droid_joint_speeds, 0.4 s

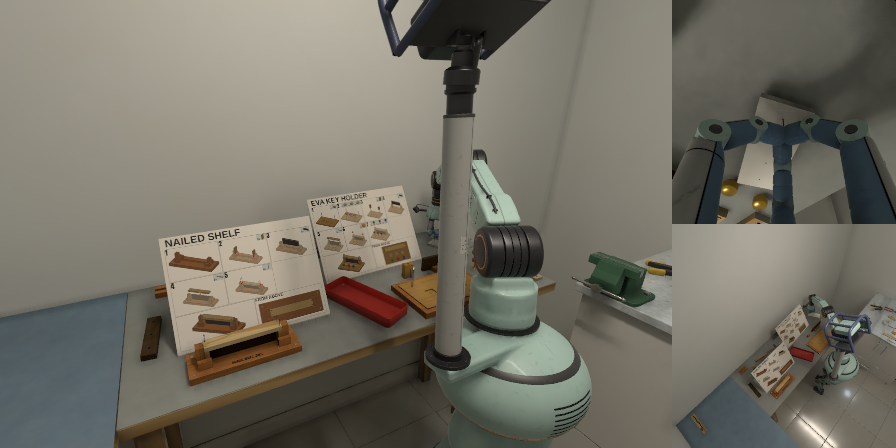R joints 29 60 52 4 63 47, 583 -329 34, 1 1 -100, 22 -97 0, 0, tips 0 -6 131, 5 3 131, -7 2 132. Torso joints 305. Base. Camera -524 682 634, 84 -41 -35, -44 -90 0

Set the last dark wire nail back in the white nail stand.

[0.00, -0.01, 0.00, 0.00, 0.02, 0.00, 0.98, 0.000, 0.000, 0.000, 0.000, 0.000, 0.000, 0.000, 0.000, 0.000, 0.000, 0.000, 0.000, 0.000]
